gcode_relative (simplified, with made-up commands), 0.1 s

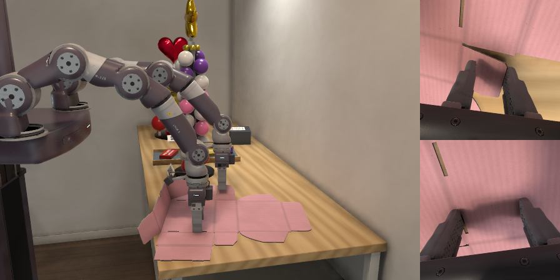R 513 -75 15, 0 0 -100, 1 100 0, 76. L 587 173 41, 0 -13 -99, 1 99 -13, 38. Base. Camera 584 -1220 572, -3 97 -25, 100 2 -1

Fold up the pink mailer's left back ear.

T1 G91 G1 X0.0 Y0.0 Z0.0 A0.0 B0.0 C0.0 S76.0
T2 G91 G1 X-0.1 Y-7.3 Z8.4 A0.0 B0.0 C0.0 S36.0
